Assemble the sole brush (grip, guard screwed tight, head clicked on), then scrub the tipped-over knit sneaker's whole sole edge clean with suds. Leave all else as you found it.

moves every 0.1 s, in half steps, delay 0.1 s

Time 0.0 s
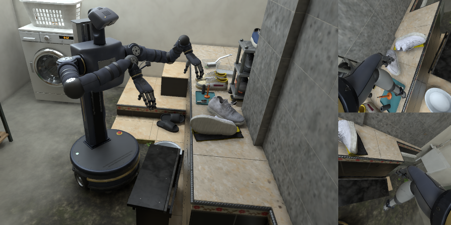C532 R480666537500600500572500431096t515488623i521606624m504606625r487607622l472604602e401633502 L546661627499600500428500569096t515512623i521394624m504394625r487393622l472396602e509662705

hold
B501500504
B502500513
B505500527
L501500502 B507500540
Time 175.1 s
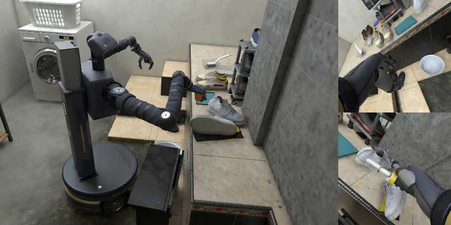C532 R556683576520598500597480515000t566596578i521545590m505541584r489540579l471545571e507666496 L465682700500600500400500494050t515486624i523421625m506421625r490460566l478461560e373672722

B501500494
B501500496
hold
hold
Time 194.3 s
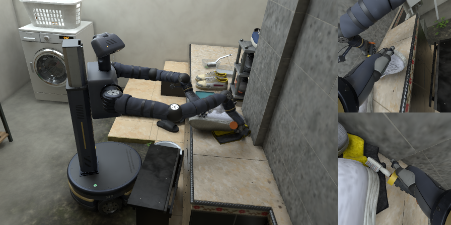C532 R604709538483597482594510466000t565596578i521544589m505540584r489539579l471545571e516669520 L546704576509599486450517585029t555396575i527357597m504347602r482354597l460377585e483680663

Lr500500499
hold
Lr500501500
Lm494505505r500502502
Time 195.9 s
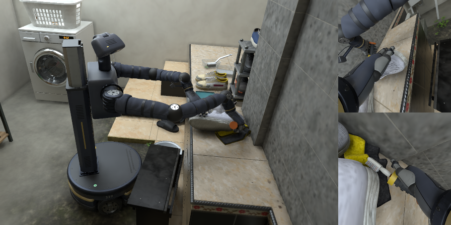C532 R604710539484597482594510466000t565596578i521544589m505540584r489539579l471545571e516670520 L546703576509599487449516585029t555396575i527357597m502348603r482356598l460377585e483679663

R483502499 L488502503
R483502499e497498480 L485502502m499503502
R482500502 L485502502m500502502
R482500502 L483502503
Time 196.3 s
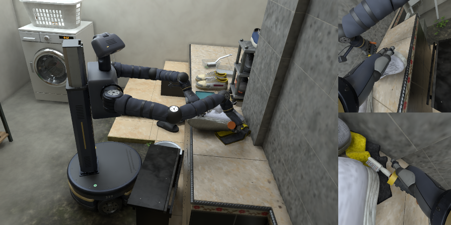C532 R601710539483597482594510466000t565597578i521544589m505540584r489539579l471545571e516670516 L544702576508599487449515585029t555396575i527357597m502348603r482356597l460377585e483680665

R482502502 L485502502m500503503
R487500501 L487500501m500502502
R493496500 L491500501
R500490500 L495502508
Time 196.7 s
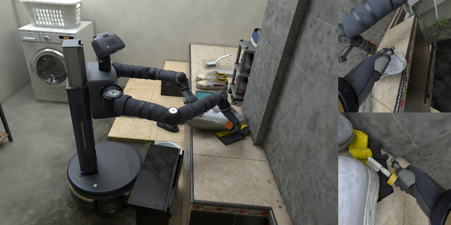C532 R598710539483597482594510466000t565597578i521544589m505540584r489539579l471545571e515670513 L541703577508599488449515584028t555396575i527357597m503349604r482356597l460377585e482680667

R506480501 L498500513
R510470505 L501500521m500501502
R511462507i500498494r500500495 L501500525m501501502
R506456513i500499495m500500494 L501500525m501501502
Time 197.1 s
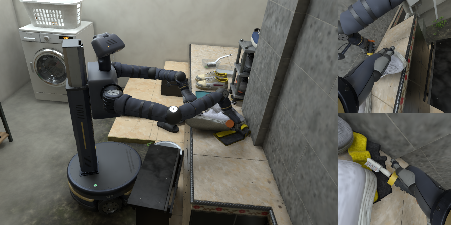C532 R599706539483597482594510467000t565596578i521544589m505540584r489539579l471545571e515669514 L540702579508599488448515584029t555396575i527357597m503347602r482356597l460377585e481680669

R497454518500500500500 L501502525m501502502
R492454521 L500504523m500501501
R492456521 L501504521m500501501
R493464516 L501506521m500503503
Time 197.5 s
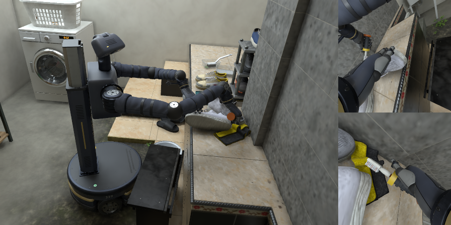C532 R598697543483597482594510467000t565596578i521545589m505540584r489539579l471545571e516664518 L540703585508599487448515584030t555396575i527357597m504345600r482356597l460377585e480681673

R495474510 L502506518m500504504
L501506513m500505505
L500506512m500505506
Lm501504505
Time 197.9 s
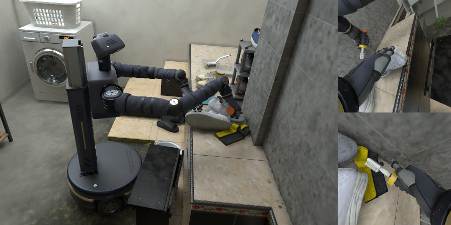C532 R597691545483597482594510467000t565596578i521545589m505540584r489539579l471545571e516661520 L541703589508599487448515584030t555396575i527357597m504345599r482356597l460377585e479682676

Lm501505505
Lm501506506
hold
R500498500 Lm501505506
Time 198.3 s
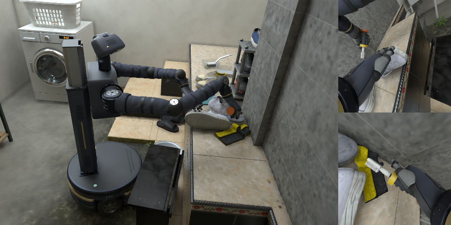C532 R597691545483597482594510467000t565596578i521545589m505540584r489539579l471545571e516662520 L541703589509599487448516584030t555396575i527357597m504346600r482356597l460377585e478682677

Lm500505507
R500502500502500499500
R503516501508496497500 L499508498m500506507
R506532501516492495500e491518466 L501512497m500505506
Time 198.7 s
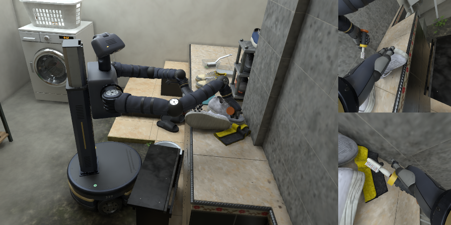C532 R597691545484597482594510467000t565596578i521545589m505540584r489539579l471545571e516662520 L541703589509599487448516584030t555396575i527357597m504345601r482356597l460377585e478682677

R507552503523488491500 L502514499e502492499
R506562501527486490500i500499496m500500497r500500497 L499514498e502494496
R499556503524490492500 L500512500e502494496
R491546501515494493500 Le503500493
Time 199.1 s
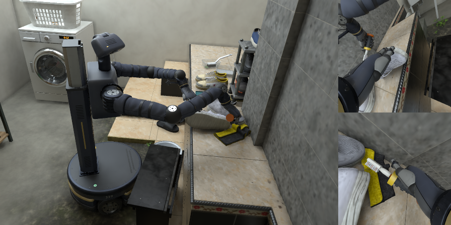C532 R599701546490599496597509476000t565596578i521545589m505540584r489539579l471545571e514668510 L541704589509599486449517584031t555396575i527357597m505344599r482356597l460377585e478682677

R485534502r500500497 L500510500m500508508
R484526501i500498494m501500493r500500495 Lm499508509
R487520501501500502500
R493516500500500504500 Lm499511511
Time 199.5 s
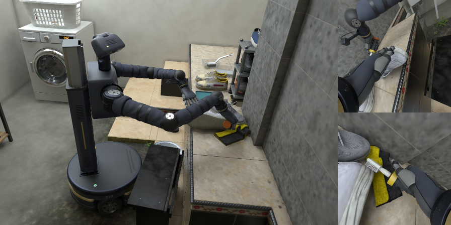C532 R596709547493600502598507479000t565596578i521545590m505540584r489539579l471545571e511673504 L541704589509599486449517584031t555396575i527357597m505344598r482356597l460377585e478683677

R504516500500500519500i500499496m500500496r500500497
R517520501498498532500i500499495 Lm500512512
R521528504499498533500
R515528502497498525500 Li501500500
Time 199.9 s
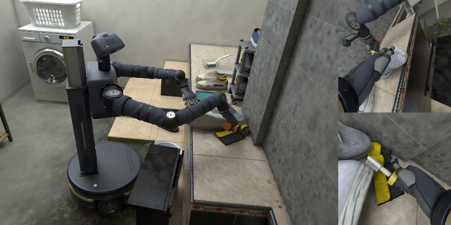C532 R597711547482598504596519479000t565597577i521545589m505541584r489539579l471545571e513673510 L541704589510598486449517584030t555396575i526357597m503345599r482356597l460377585e478683677

R500508500496498505500i500497494m500499492r500499494l500499498 Lm501511511
R486490499495498484500
R476486496496498467500 Lm501510511
R473488498496496455500r500500494 Li500499500m499510511
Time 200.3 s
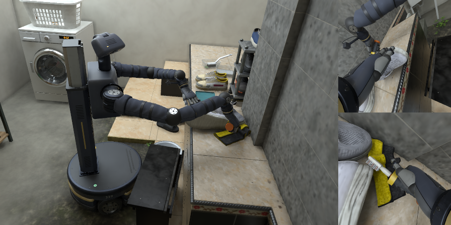C532 R597713547478597504595523479000t565597577i521545589m505540584r489539579l471544571e514672513 L541704589510598485449518584030t555396575i527357597m506346600r482356597l460377585e478683678

R471496499496496448500
R471502499499496444500 Lm499512513
R466504498500494446500
R457504498500492451500 Lm499513513
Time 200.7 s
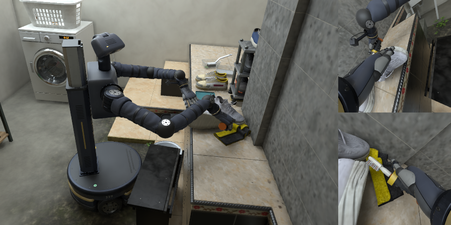C532 R593711547516599503597485479000t565597577i521544589m505540584r489539579l471544571e505678493 L541704589510598485449518584030t555396575i527356597m505345600r482356597l460377585e478683678

R451500500500492474500 L501512502m498512512
R451494500501492502500
R454490498498492520500 Lm498512512
R456488497499490529500
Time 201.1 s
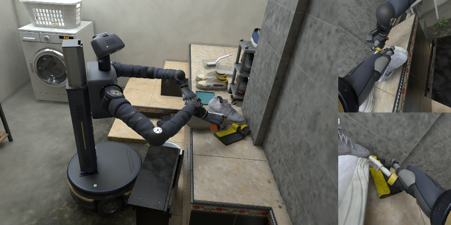C532 R584709546536593506592466482000t564597577i521544589m505540584r489539579l471544571e496680482 L541704589510598485449518584030t555396575i527356597m505346601r482356597l460377585e478683678

R455488500501490528500e493474488 Lm498513512
R453486501499490522500r500500494l500499498
R456488501 Lm497513512
R464492499498496501500
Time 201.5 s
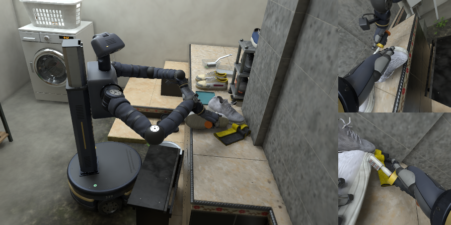C532 R573706546519598509598483487000t564598577i521544589m505540583r489538578l471544569e494675479 L541703589510598485449518584030t555396575i527356597m506347602r482356597l460377585e478683678

R487500498498496501500
R516510499496498505500 Lm496511511
R536518501496502500500 L504514500m496511510
R546522502496504493500i500498494
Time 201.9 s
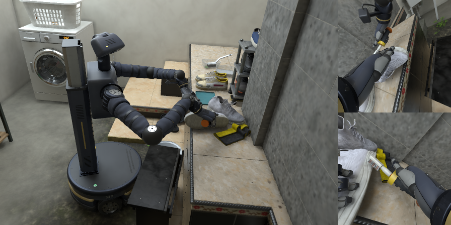C532 R570704546517598509598484488000t564597577i521544589m505539583r489538578l471543569e492675478 L540703589510598485449518584030t555396575i527356597m505347602r482356597l460377585e478683678

R550524502495506484500 L502514503
R550524502494506475500
R550524502493506474500 Lm498512512
R551520503495506477500 Lm498513513
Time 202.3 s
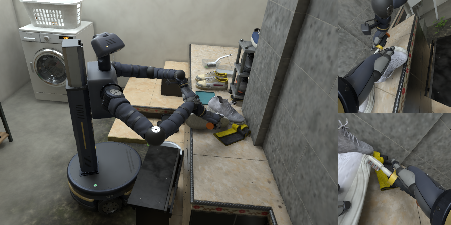C532 R580708546528596507595473485000t565597577i521544589m505539583r489538578l471543569e495678481 L541704589510598485449518584030t555396575i527356597m504346601r482356597l460377585e478683677

R553516502494508499500
R555510501495508526500e547488553
R548504501496506547500
R534500502497504556500
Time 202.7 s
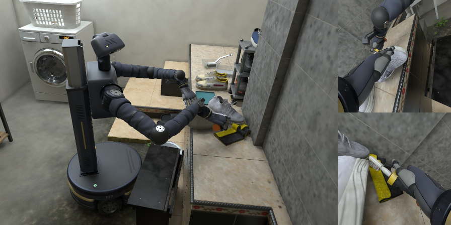C532 R590711547528596504594473481000t565597577i521544589m505539583r489538578l471543569e501679488 L541704589510598485449518584030t555396575i527356597m504346601r482356597l460377585e478683677

R526502505499500555500i500499495m500500496r500500497
R526506505499500552500
R527512502501500547500i500498495m500500493r500500495 Lm498513513
R524520501500500535500i500499496m500500496r500500497
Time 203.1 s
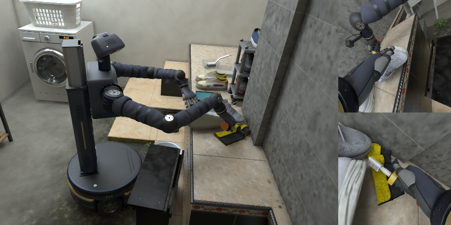C532 R595712547487599503597513480000t565597577i521544589m505539584r489538578l471543569e512674505 L541703589510598485449518584030t555396575i527356597m504346602r482356597l460377585e478683677

R519522500499500522500i500499495
R511514498
R503506498498500501500i500499495
Ri500498495m500500493r500501495 L500514500m497513512
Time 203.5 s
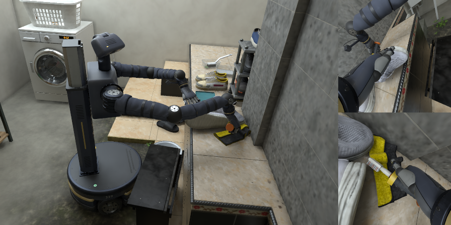C532 R598715548469595504593531480000t565597578i521544589m505539584r489538579l471543569e516671520 L541703589510598485449518584030t555396575i527356597m505346602r482356597l460377585e478683678

hold
hold
hold
R503502498
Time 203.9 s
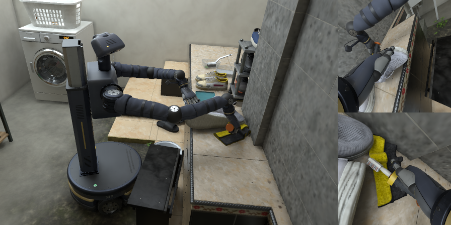C532 R598715548469595503593531480000t565597578i521544589m505539584r489538578l471543569e516671520 L540703589510598485449518584030t555396575i527356597m504347603r482356597l460377585e478683678

R504504500
R503502501
R501502502 L502514503m497512511
hold
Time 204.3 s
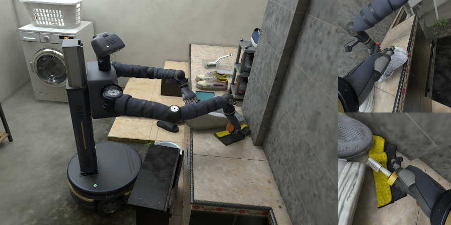C532 R598716548469595503593531480000t565597578i521544589m505539583r489538578l471543569e516671520 L540703589510598485449518584030t555396575i527356597m504347602r482356597l460377585e478683678

hold
L503506501m497511511
R503498501 L506496501507498507500
R503484501 L517484504506498510500
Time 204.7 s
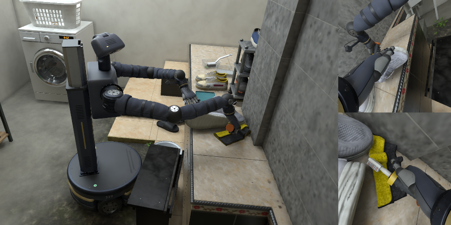C532 R598716548469595503593530480000t565597578i521544589m505539583r489538578l471543569e516672520 L540703589510598485450518584029t555396575i527356597m504348603r482356597l460377585e478683677

R503466501 L531476509504498514500m497509508
R495446503499498491500 L554484516501498521500m497508507
R487434506498494482500 L566498520500498523500m497506505
R479450504498490471500e474500420 L551508513499500517500m499502502
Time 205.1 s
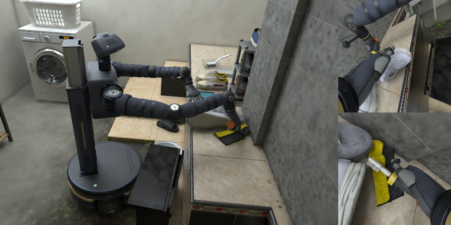C532 R598709548472596503594528481000t565597578i521544589m505539583r489538578l471543569e516669519 L547699591501599486448512584025t555396575i527356597m503356611r482356597l460377585e481678672

R474472507499486461500i500499496m500500497r500501498l500500499e467510408 L528514507498500508500m499500500
R466486507500484455500r500500497 L515518505500500504500m500498498
R460488508501482448500 L508524502m500497497
R457492510500482446500r500500497 L504528500m499497497
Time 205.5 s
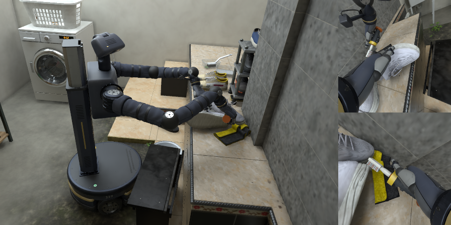C532 R594701549500600500599500490000t565597578i521544589m505539584r489538579l471543569e509671500 L554701593492598484448509585025t555396575i527356597m504355611r482356597l460377585e483676664

R460498511502484450500 L502532499m497497497
R469506510500486462500 L501530502m495499499
R484512505500492481500 L503528501i499503503m494501502
R498514504 L503524501i499503503m493503504
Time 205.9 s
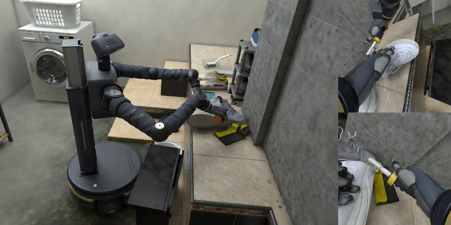C532 R587700551536593502593464501000t565596578i521544589m505539584r489538579l471543569e499676485 L554704593493598483448511585031t555396575i527355595m508345599r482356597l460377585e483679664

R503510501i500498494m500500493r500500494 Li499503503
Li498504504m494506507
Lm494507507r501501501
Li498503504m494507508
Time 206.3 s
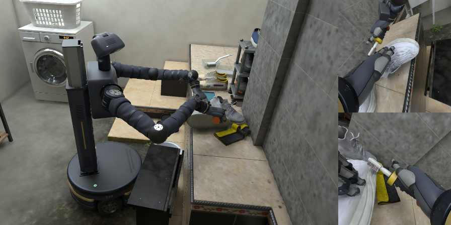C532 R586701552538592503592462502000t565596578i521544589m505539584r489538578l471543569e498677484 L555705593494598482448513585033t555396575i528354593m506343598r482356597l460377585e483680665

Lm494507508r500500501
Li499503504
R502504499501500502500 Li498505506m494508509r500501501
R503512498503500505500 L501516502m494509510r500499500
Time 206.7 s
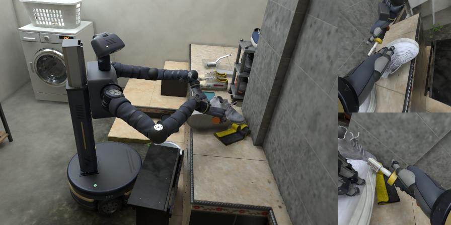C532 R586701551538592503592462502000t565596578i521544589m505539584r489538578l471543569e498677484 L555705593494598482448513585033t555396575i527354593m505343598r482355598l460377585e483680665

R503520493506502506500 Li498506506m494510510
R504528491508502509500 L501518502i499506507m495510510
R503532489508502509500 Lm495510510
R502526492507502507500 Lr500500499
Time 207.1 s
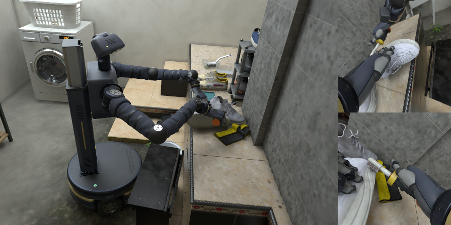C532 R586705550534594506594466500000t565596578i521544589m505539584r489538578l471543569e497678483 L555705593495598481448513584030t555396575i526356596m504346601r482355597l460377585e482680665

R507520496505504504500i500499496m500500497r500500497 Li499505506m496509510
R521518499501508497500m500500496 L502520499r500501500
R535516507496512505500i500499495
R545512512491514527500l500500498 Li500505505m496509509
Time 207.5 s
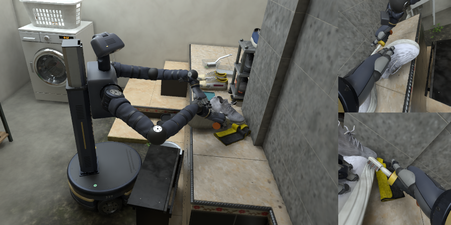C532 R588708550533594510594467495000t565597578i521544589m505539584r489538579l471543569e497679484 L555705593495598481448514584030t555396575i526357597m504346602r482355597l460377585e482680665

R545506517486512546500i500498493m500500492r500500493l500499498 Lr500499500
R537502515484508557500e570460605 Lr500499500
R529504513483504555500
R526508512486498546500
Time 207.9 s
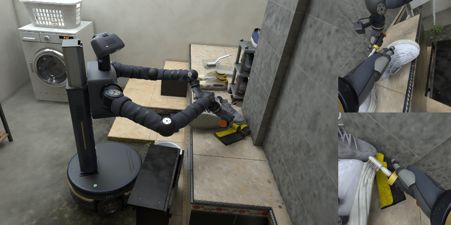C532 R595709552505600501599495488000t565597577i521544588m505539583r489537578l471543569e509675501 L555705593495598481448514584029t555396575i526358598m504347603r482355597l460377585e482681665

R525512513488496538500 Lm497508508
R523514511488496533500
R519516512490496525500 Li500503504m497507507
R514516508492496514500
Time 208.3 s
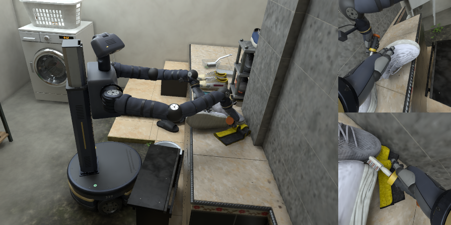C532 R599710554476597493596523488000t564597577i521544588m505539583r489537578l471543569e517669523 L555705593495598481448514584029t555396575i526358598m504347603r482355598l460377585e482681665

R513516506494496509500 Li500503504
R515518505494494509500 Li499503503
R508518505494494509500 Li499504504
R499514503
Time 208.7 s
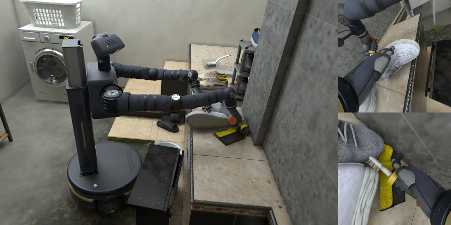C532 R602712555467594490594532488000t564597577i521544588m505539583r489537578l471543569e518664542 L555705593495598481448514584030t555396575i527356597m505346602r482355598l460377585e482681665

R498512501e496494531 L500520500511498507500i499503503
Re495496526 L501520497
Re505512481
hold
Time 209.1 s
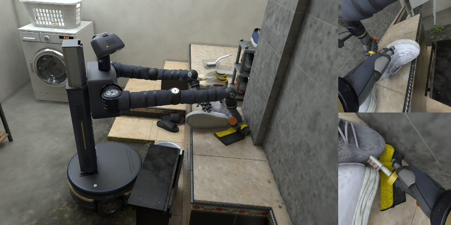C532 R602712556466594490594533488000t564598577i521544588m505539583r489537578l471543569e517662551 L555705593495598481447514584029t555396575i527357597m505347602r482355598l460377585e482681666

Re496498524
Re495494534
Re495494534
Re495494534 Li499502503
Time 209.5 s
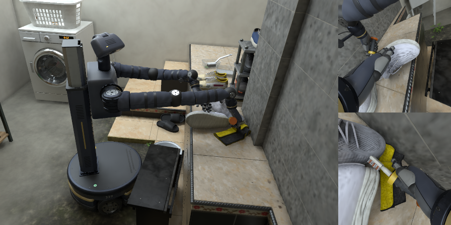C532 R602712556466594490594533488000t564598577i521544588m505539583r489537578l471543569e518663547 L555705594495598481447514584029t555396575i527357597m505347602r482355598l460377585e482681666

R502510499e497496525 Lm495507507
R502502503493496500500e501502497
R500496507491494496500 L502520499i499502502
R498494504492494495500
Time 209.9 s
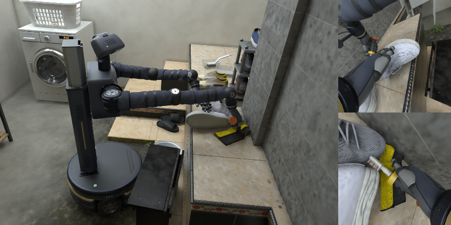C532 R602711556467594489594532488000t564598577i521544588m505539583r489537578l471543569e518663548 L555705594495598481448514584030t555396575i527356597m505347602r482355598l460377585e482681666

R494490506494496494500
R488486503497498488500 Li498503503m495508508
R482488494503500482500
R479492485507500477500
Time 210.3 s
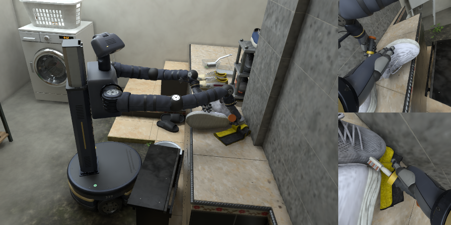C532 R601709558473595485596525488000t564597577i521544588m505539583r489537578l471543569e518666533 L555705594495598481448514584030t555396575i527356596m505346601r482355598l460377585e482681665

R476494484509498469500 Li499503504
R474498485510498463500 Li499503504
R474504485513496457500 Lm495509509
R475508487513494452500
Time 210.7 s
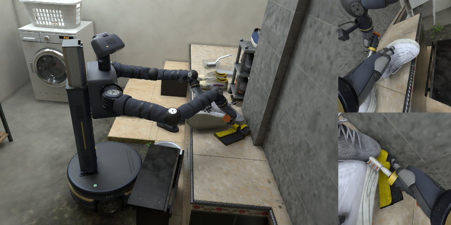C532 R596707555496600491599503489000t565597577i521544588m505539583r489537578l471543569e513672509 L555705593495598481448514584030t555396575i527356596m504346601r482355598l460377585e482680665

R478508490510492456500
R483508496507492470500
R501504502501498497500 L501520502
R519500507494504525500
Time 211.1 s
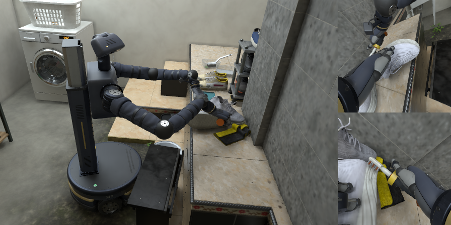C532 R592708553528596500596472493000t565597577i521544588m505539583r489537578l471543569e504678492 L555705593495598481448514584030t555396575i527356597m504346601r482355598l460377585e482680665

R528498511488506545500 Li499503503
R529498513487506555500
R528504511488504550500 L502520499
R525510510488500538500 Lm496509509
